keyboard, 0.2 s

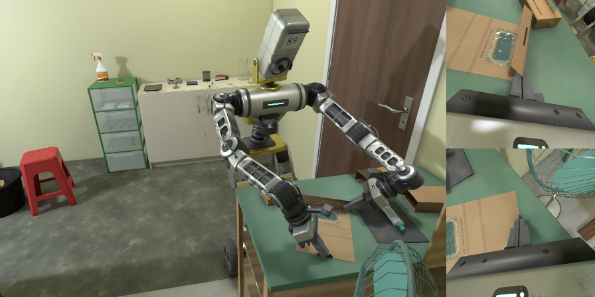R 259 617 588, 55 82 -17, -30 0 -96, 0. L 405 619 787, -71 67 22, 30 1 95, 1. Base. Camera 638, -2 44 90, 100 4 0

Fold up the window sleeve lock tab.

R> r4 w1 k2 j1 x1 L> x1
